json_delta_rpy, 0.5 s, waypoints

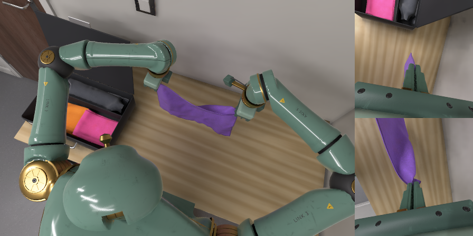R 492 -179 1122, 16 11 -98, 99 -2 15, 3. L 491 126 1118, 16 19 -97, 99 -4 16, 2. Base. Camera 76 -100 1838, 39 13 -91, 36 -93 2

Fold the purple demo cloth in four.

{"right": {"position": {"x": -38.0, "y": -1.0, "z": -2.1}, "rotation": {"roll": 0.2, "pitch": 2.4, "yaw": 0.4}, "grip": 0.00}, "left": {"position": {"x": -38.1, "y": 3.1, "z": -2.2}, "rotation": {"roll": -0.7, "pitch": 2.6, "yaw": 0.4}, "grip": 0.00}}
